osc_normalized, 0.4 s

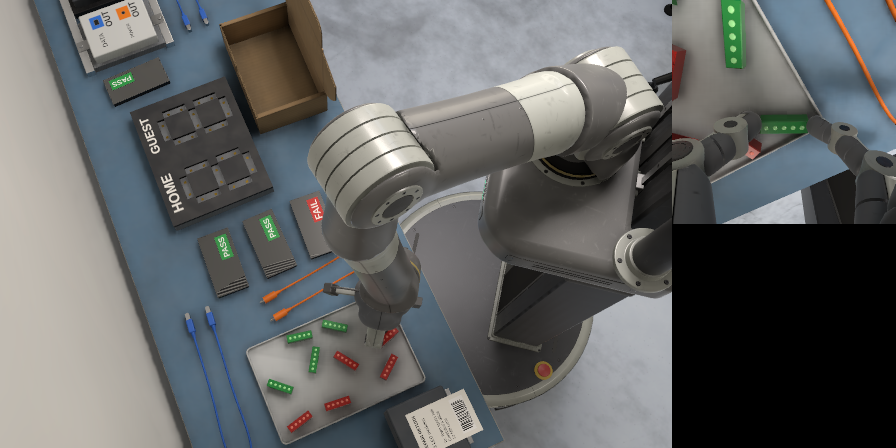R 274 232 34, 2 -2 -100, 6 -100 3, 43, tips 0 -34 176, 30 117 163, 0 32 178, -30 117 163. Camera 285 505 1365, 8 -30 -95, -97 -25 0

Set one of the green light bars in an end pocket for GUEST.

[0.032, -0.026, 0.149, 0.001, 0.000, 0.007, 0.64, 0.000, 0.007, -0.001, 0.000, -0.061, 0.040, 0.000, -0.007, -0.002, 0.000, -0.061, 0.040]
